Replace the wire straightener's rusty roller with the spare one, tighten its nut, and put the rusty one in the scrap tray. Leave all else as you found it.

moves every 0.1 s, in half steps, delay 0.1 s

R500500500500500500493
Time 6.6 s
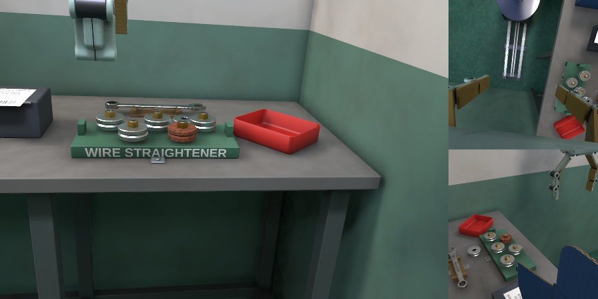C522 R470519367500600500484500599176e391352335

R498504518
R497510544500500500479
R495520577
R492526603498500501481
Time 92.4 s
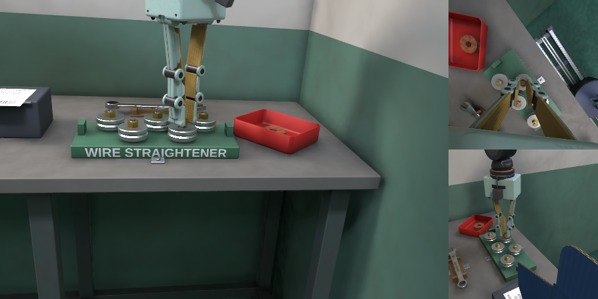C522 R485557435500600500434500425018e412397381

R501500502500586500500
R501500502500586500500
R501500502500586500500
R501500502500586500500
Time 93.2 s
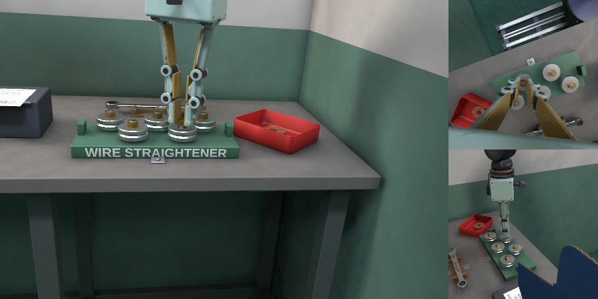C522 R485557435500600500408500539018e412397382

R501500502500586500500
R503500501500586500500
R503500501499586498500
R503500501499586498500
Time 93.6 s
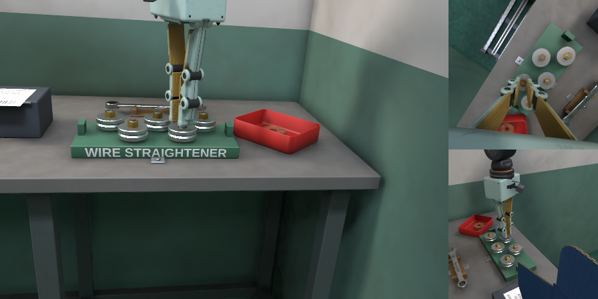C522 R485557435500600500447500585018e412398382

R501500502502586499500
R503500501502586499500
R503500501500586500500
R503500501500586500500
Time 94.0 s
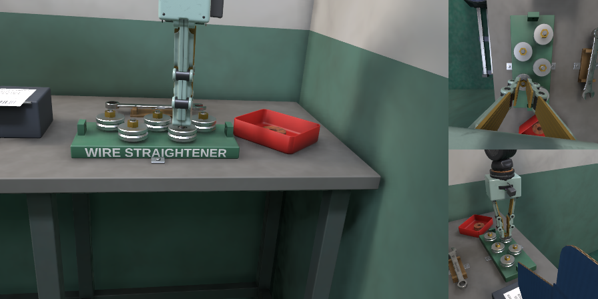C522 R485557435500600500506500600018e412397382

R503500501502586499500
R502500499501586497500
R502500499499586498500
R502500499500586500500
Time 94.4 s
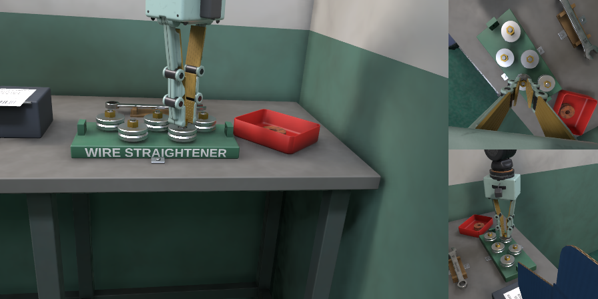C522 R485557435500600500563500578018e412397382

R502500499500586500500
R502500499500586500500
R500500500499586498500
R502500499500586500500
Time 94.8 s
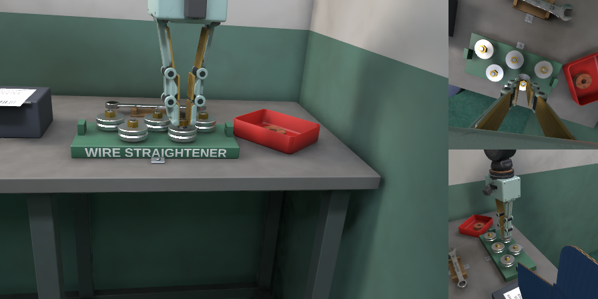C522 R485558435500600500596500527018e412398382

R500500500500586500500
R502500499500586500500
R500500500499586498500
R500500500500580500500
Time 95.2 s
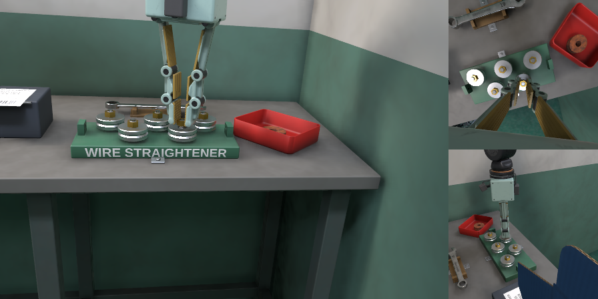C522 R485558435500600500594500465018e413398382

R500500500500550500500
R500500500500520500500
hold
hold
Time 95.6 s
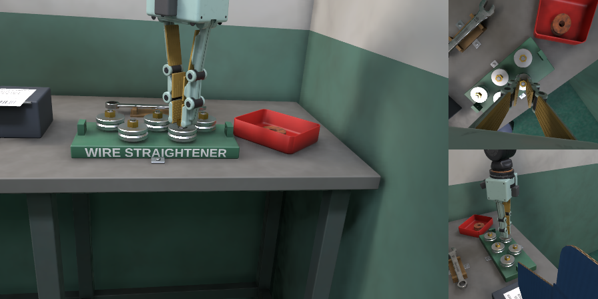C522 R485558435500600500579500438018e413398382

R500500500500500500510
R500500500499500498509
hold
R500500500
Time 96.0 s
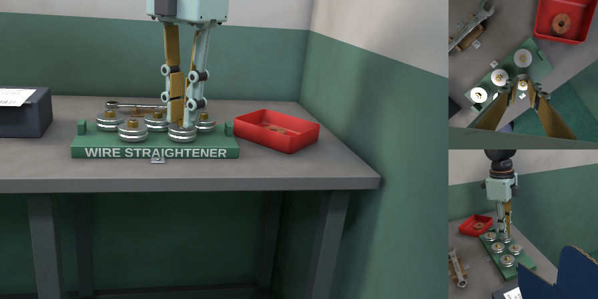C522 R486558435500600500579500438028e412398382

R502500499500494500500
R500500500501464502500
R500500500500434500500
R500500500500418500500
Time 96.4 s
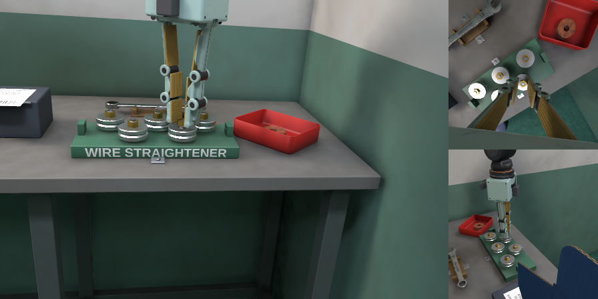C522 R486558435500600500588500452027e412398382

R498500501500414500500
R500500500500412500500
R500500500500412500500
R500500500500414500500
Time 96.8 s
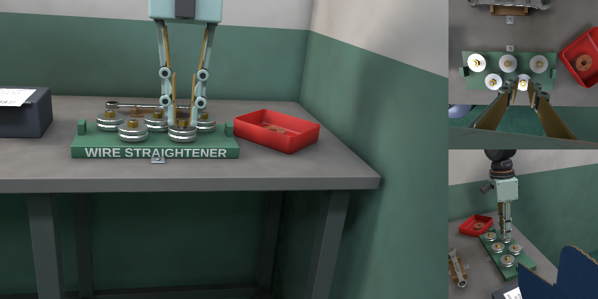C522 R485558435500600500599500512027e412397382

R500500500500416500500
R500500500500414500500
R500500500500414500500
R500500500500414500500
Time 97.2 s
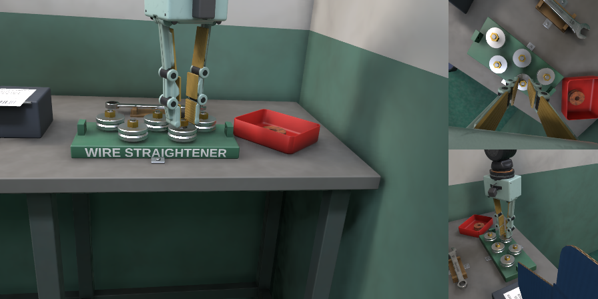C522 R485558435500600500574500567027e412397382

R500500500500414500500
R500500500500414500500
R500500500498414501500
R500500500498414501500
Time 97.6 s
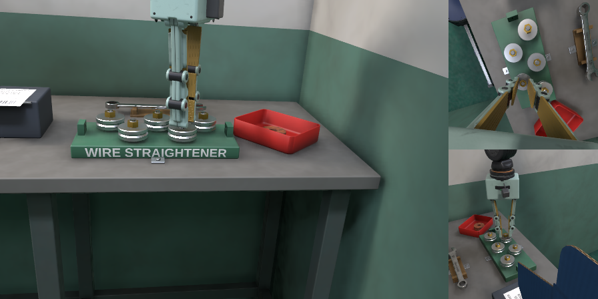C522 R485558435500600500521500598027e412397382

R500500500500414500500
R500500500500414500500
R500500500500414500500
R500500500500414500500
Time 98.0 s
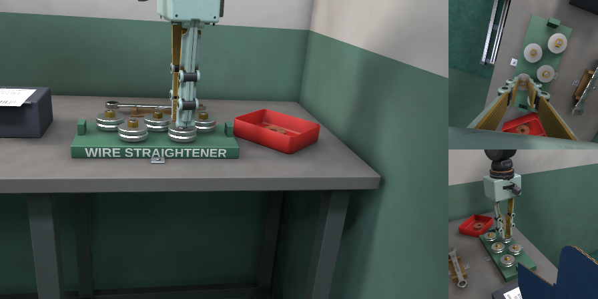C522 R486557435500600500460500592027e412397382

R499500498500416500500
R500500500500416500500
R500500500500414500500
R500500500500414500500
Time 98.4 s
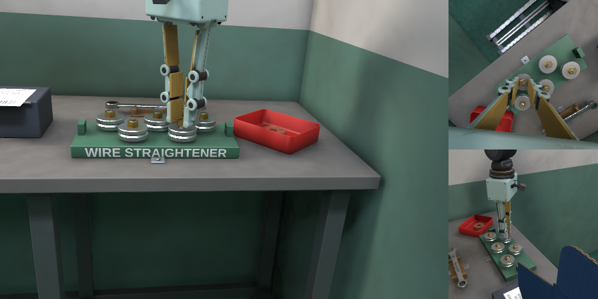C522 R485558435500600500415500552027e412397382

R500500500500414500500
R500500500500414500500
R500500500500414500500
R500500500500414500500
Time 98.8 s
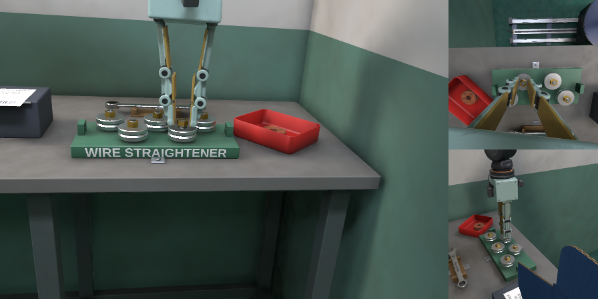C522 R485558435500600500400500492027e412397382

R500500500500414500500
R500500500500414500500
R500500500500414500500
R500500500500416500500
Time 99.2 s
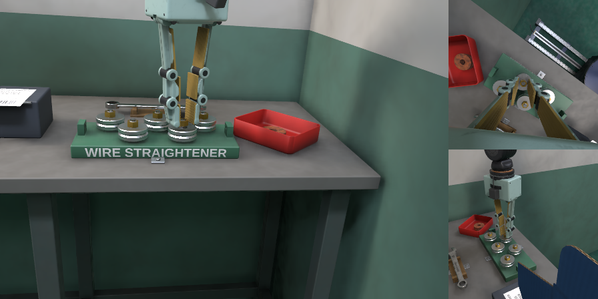C522 R485557435500600500423500436027e412397382

R500500500500414500500
R500500500500414500500
R500500500500424500487
R500500500500456500500
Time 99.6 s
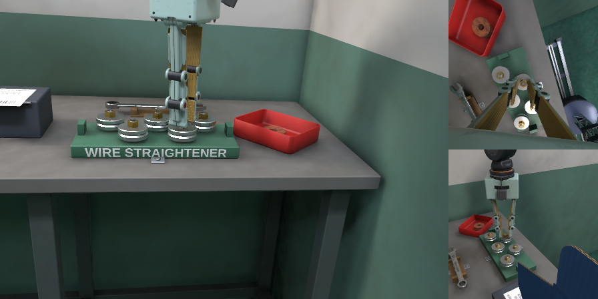C522 R485558435500600500474500403027e412397382

R500500500
hold
hold
hold
R500500500500510500500
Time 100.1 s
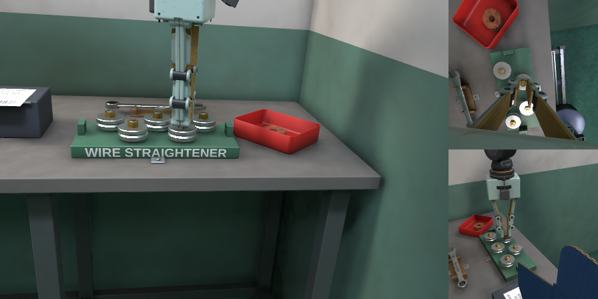C522 R485558435500600500487500401018e412398382

R500500500500540500500
R500500500500570500500
R501500502500584500500
R501500502500586500500
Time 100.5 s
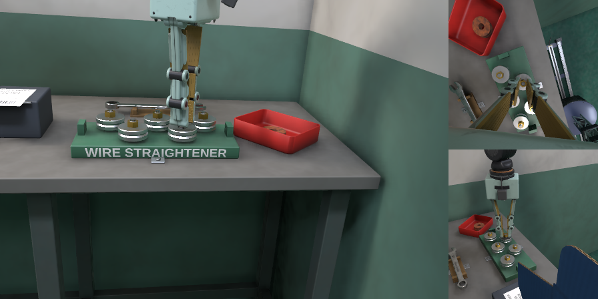C522 R485558435500600500461500408018e412397382

R501500502500586500500
R500500500500586500500
R500500500500586500500
R500500500500586500500
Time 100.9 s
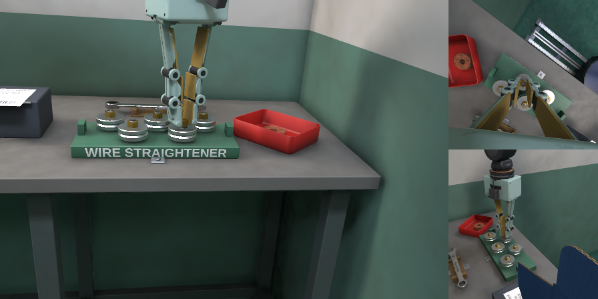C522 R485558435500600500415500447018e413398382

R501500502500586500500
R501500502500586500500
R501500502500586500500
R501500502500586500500
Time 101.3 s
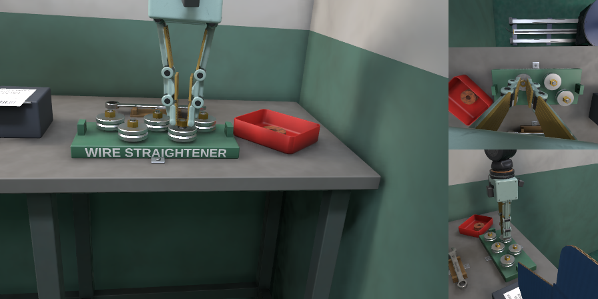C522 R485558435500600500400500507018e413398382

R501500502500586500500
R501500502500586500500
R500500500500586500500
R501500502500586500500
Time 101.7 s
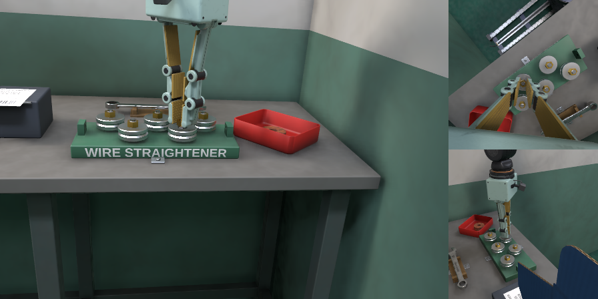C522 R485558435500600500423500563018e413398382

R501500502500586500500
R501500502500586500500
R500500500500586500500
R500500500500586500500
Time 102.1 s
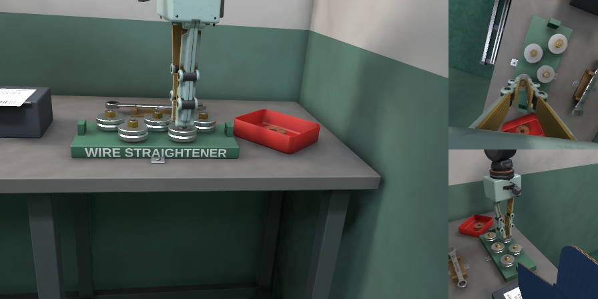C522 R485558435500600500474500597018e413398382

R500500500500586500500
R501500502500586500500
R501500502500586500500
R501500502499586498500
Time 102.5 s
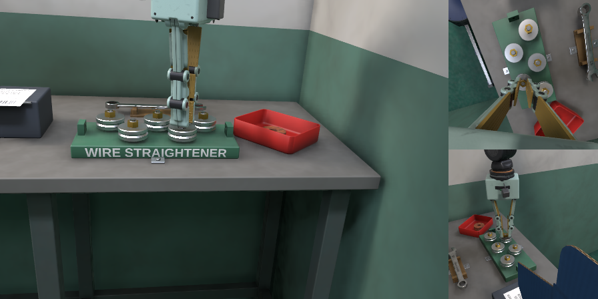C522 R485558435500600500535500594018e413398382

R500500500499586498500
R500500500500586500500
R500500500502586499500
R500500500502584499500
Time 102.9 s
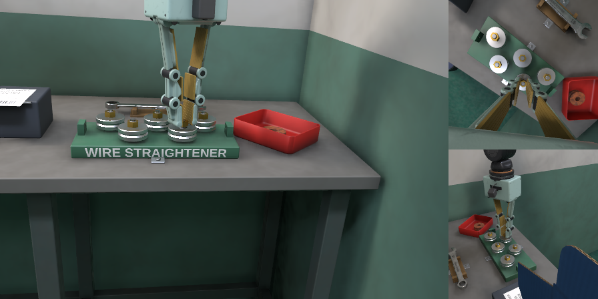C522 R485558435500600499583500556018e412398382

R501500502500586500500
R501500502500586500500
R500500500500586500500
R500500500502586499500
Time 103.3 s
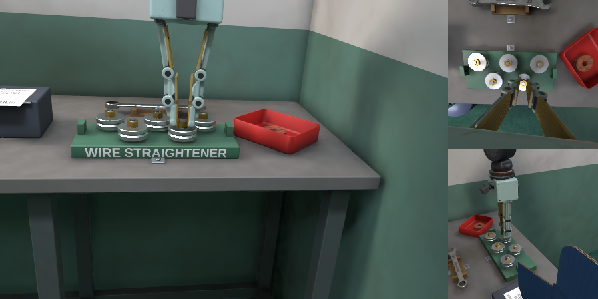C522 R485558435500600499600500498018e412398382

R500500500502586499500
R500500500500570500500
R501500502500538500500
hold
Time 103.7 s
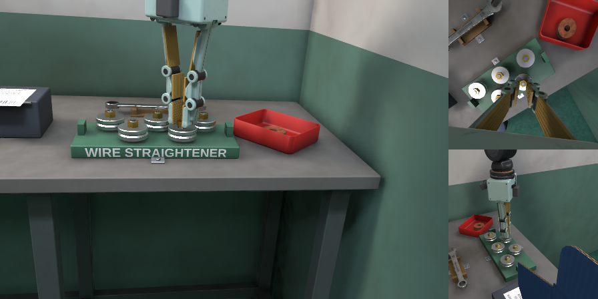C522 R485558435500600500582500443018e412398382

hold
R500500500500500500510
R500500500500500500509
hold
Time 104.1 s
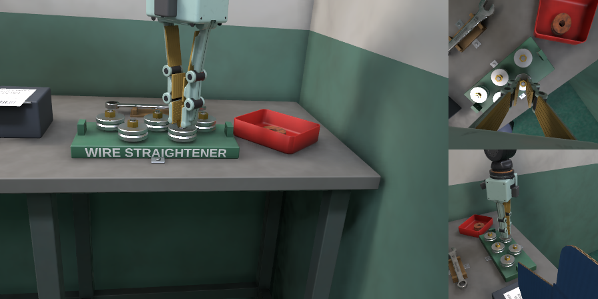C522 R485558435500600500579500439018e413398382

hold
R500500500500496500500
R500500500500468500500
R500500500500436500500
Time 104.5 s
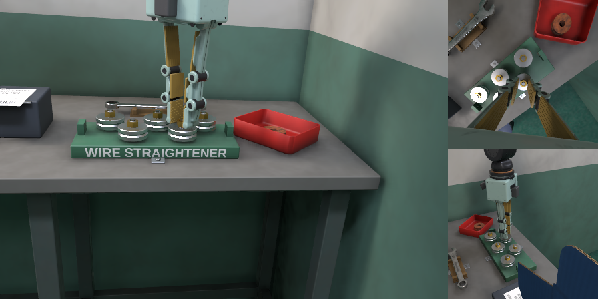C522 R485558435500600500579500439027e413398382

R500500500500416500500
R500500500500414500500
R500500500500414500500
R500500500500414500500
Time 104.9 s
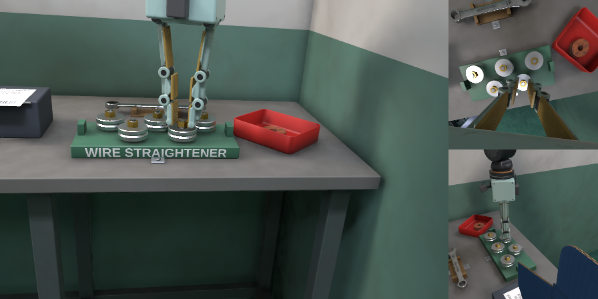C522 R485558435500600500599500487027e412398382

R500500500500414500500
R500500500500414500500
R500500500500414500500
R500500500500414500500
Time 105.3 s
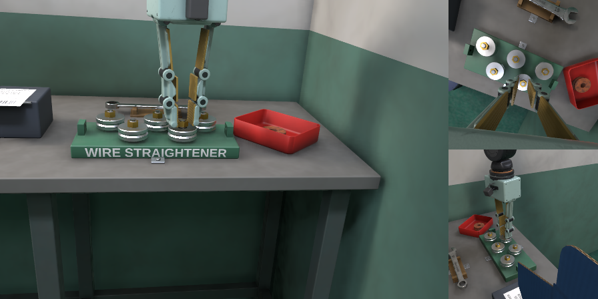C522 R485558435500600500588500547027e412398382

R500500500500414500500
R500500500500414500500
R500500500500414500500
R500500500500414500500
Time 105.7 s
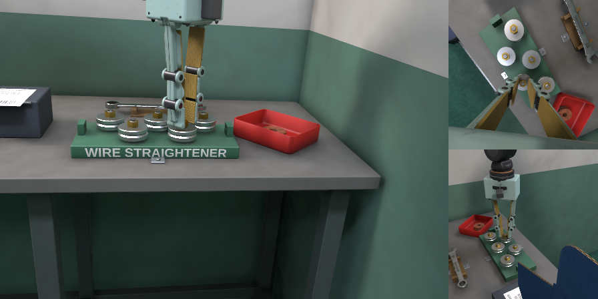C522 R485558435500600500544500590027e412397382

R500500500500414500500
R500500500500414500500
R500500500500416500500
R500500500498414501500
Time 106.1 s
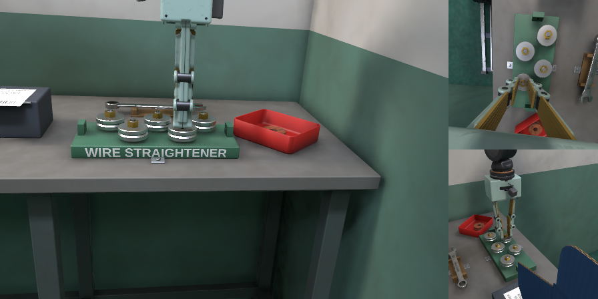C522 R485558435500600500484500599027e412397382

R500500500498414501500
R500502500500414500500
R500500500500416500500
R500500500500414500500
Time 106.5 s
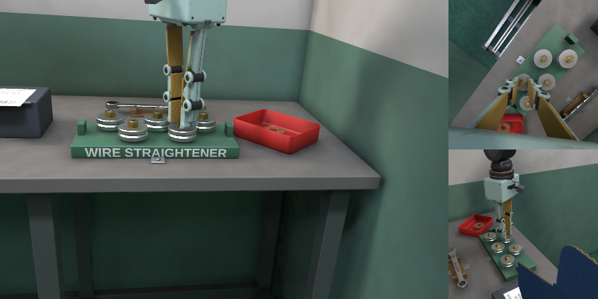C522 R485558435500600500429500571027e412398382

R500500500500414500500
R499500498500414500500
R500500500500414500500
R500500500500414500500
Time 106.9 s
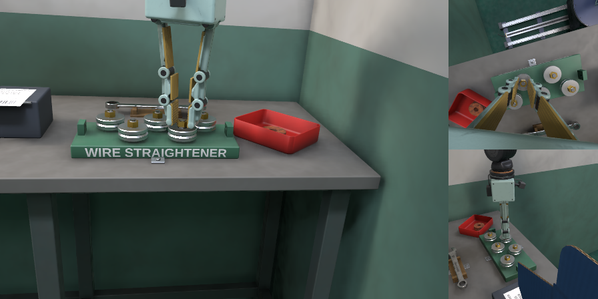C522 R485558435500600500401500517027e412398382

R500500500500414500500
R500500500500414500500
R500500500500416500500
R500500500500414500500
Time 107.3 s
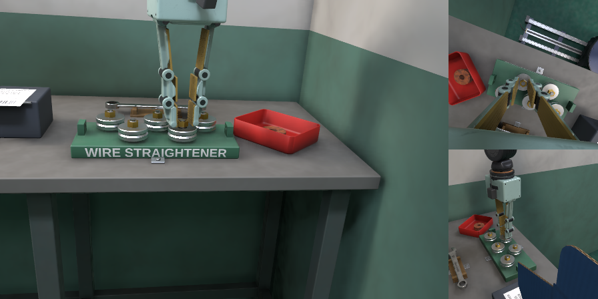C522 R485558435500600500410500456027e412398382

R500500500500414500500
R500500500500414500500
R500500500500414500500
R500500500500422500487
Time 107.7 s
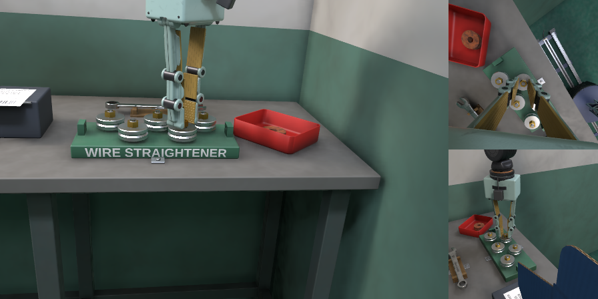C522 R485558435500600500452500412027e412398382

R500500500500452500500
hold
hold
hold
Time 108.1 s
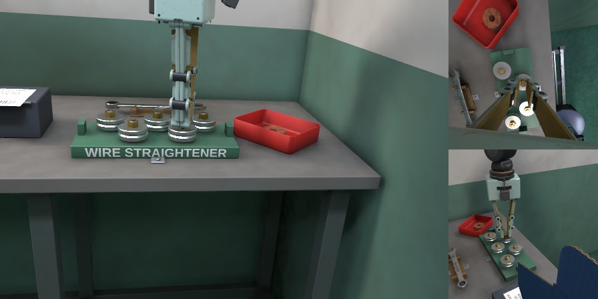C522 R485558435500600500487500401018e413398382

hold
R500500500500508500500
R500500500500538500500
R500500500500568500500
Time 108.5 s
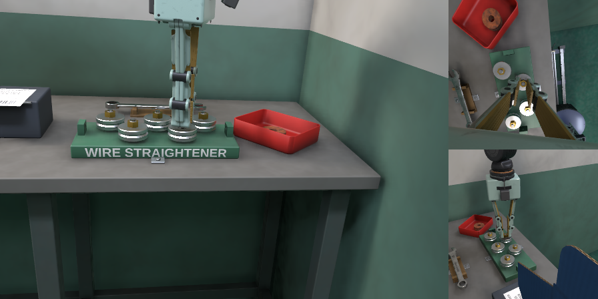C522 R485558435500600500485500401018e413398382

R500500500500584500500
R500500500500586500500
R500500500500586500500
R500500500500586500500
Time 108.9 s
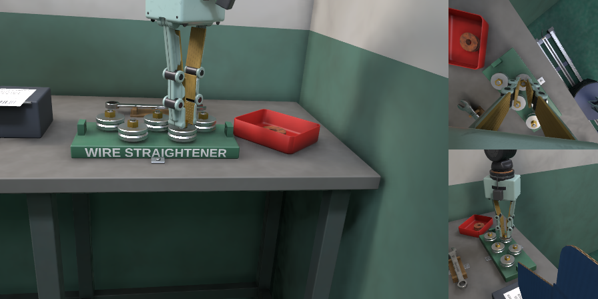C522 R485558435500600500436500423018e413398382

R500500500500586500500
R500500500500586500500
R500500500500584500500
R500500500500586500500
